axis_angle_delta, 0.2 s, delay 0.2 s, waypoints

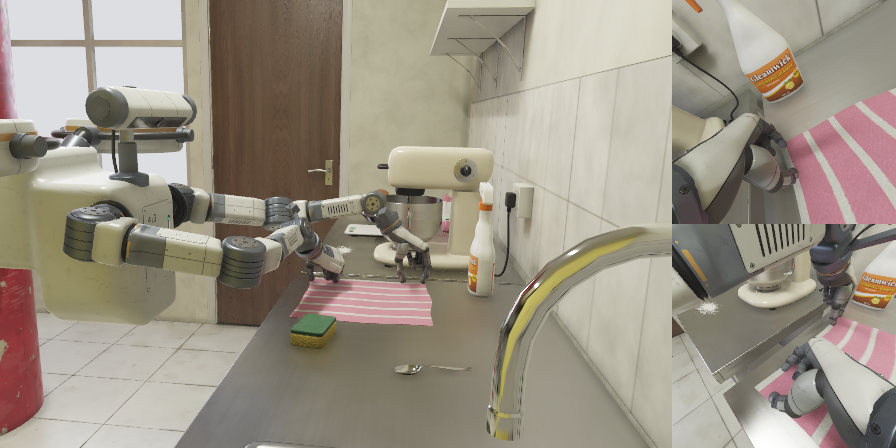R 406 283 924, -26 52 -81, 89 45 0, 22, tips 16 21 124, 15 73 125, 6 44 74, -10 40 67, -22 39 60. L 642 302 925, 1 -13 -99, -99 -11 0, 21, tips 15 -22 125, 15 -72 126, 6 -44 74, -10 -40 66, -21 -39 60. Camera 610 -1075 1333, -12 97 -19, 99 13 2

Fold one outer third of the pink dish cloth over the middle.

right position: 0.2 0.2 -0.4; rotation: -0.91 -0.41 -0.08 0.3; gripper: 0.1; thumb: 0.0 1.5 -0.3; index: 0.2 -1.4 -0.2; middle: 0.0 0.0 -0.3; ring: 0.0 0.0 -0.4; little: 0.2 0.0 -0.4
left position: -0.2 0.0 -0.8; rotation: 0.56 0.83 0.06 0.5; gripper: 0.7; thumb: 0.1 -1.1 -0.2; index: 0.1 1.1 -0.2; middle: 0.0 0.0 -0.3; ring: 0.0 0.0 -0.2; little: 0.0 0.0 -0.3
